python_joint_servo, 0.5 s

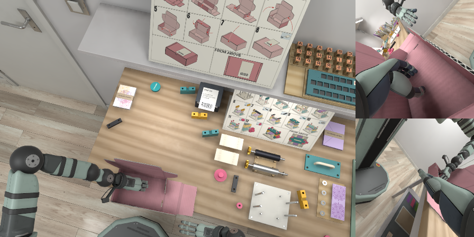R joints 121 59 3 106 3 -43 -142, 323 -290 781, -3 18 -98, -15 97 18, 25, tips 47 88 62, 23 121 81, 4 129 85, -15 121 82. L joints 108 21 32 114 0 6 -87, 400 32 794, 2 0 -100, -24 97 -1, 40, tips 10 -16 103, 17 -68 105, 3 -70 105, -10 -72 102. Torso joints 707. Base. Camera 363 -197 1980, 33 14 -94, 35 -94 -1
right.servo_j([2.114, 1.024, 0.058, 1.850, 0.045, -0.742, -2.480])
right.gripper.move(0.025)
right.move_thumb(0.047, 0.088, 0.062)
right.move_index(0.023, 0.121, 0.081)
right.move_middle(0.004, 0.129, 0.085)
right.move_ring(-0.015, 0.121, 0.082)
left.servo_j([1.893, 0.369, 0.564, 1.997, -0.004, 0.111, -1.512])
left.gripper.move(0.040)
left.move_thumb(0.010, -0.016, 0.103)
left.move_index(0.017, -0.068, 0.105)
left.move_middle(0.003, -0.070, 0.105)
left.move_ring(-0.010, -0.072, 0.102)
torso.move(0.707)
base.move(0.000, 0.000, 0.000)

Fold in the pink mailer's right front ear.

right.servo_j([2.016, 0.957, 0.204, 1.948, 0.031, -0.585, -2.377])
right.move_thumb(0.046, 0.088, 0.062)
right.move_ring(-0.015, 0.122, 0.082)
left.servo_j([1.868, 0.369, 0.555, 1.985, -0.009, 0.112, -1.524])
left.gripper.move(0.049)
left.move_thumb(0.012, -0.009, 0.105)
left.move_index(0.017, -0.071, 0.105)
left.move_ring(-0.011, -0.073, 0.102)
